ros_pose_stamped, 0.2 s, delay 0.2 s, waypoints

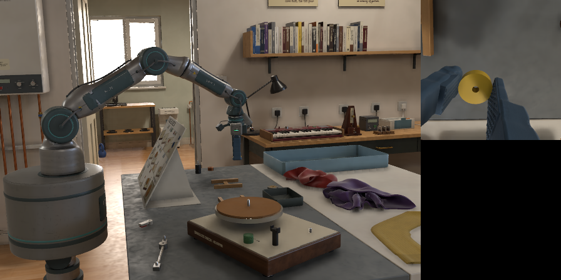R 714 175 87, 3 7 -100, 19 98 8, 36. Base. Camera 310 -1601 460, 16 97 -16, 99 -17 -3
pose: {position: {x: 0.7145, y: 0.1749, z: 0.0874}, orientation: {x: 0.097, y: 0.994, z: 0.037, w: 0.009}}
gripper: {position: 0.0356}
base: {forward: 0.0000, left: 0.0000, turn_left: 0.000}

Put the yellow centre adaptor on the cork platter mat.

pose: {position: {x: 0.6954, y: 0.0729, z: 0.1359}, orientation: {x: -0.015, y: 0.999, z: 0.038, w: 0.003}}
gripper: {position: 0.0318}
base: {forward: -0.0001, left: 0.0005, turn_left: 0.000}
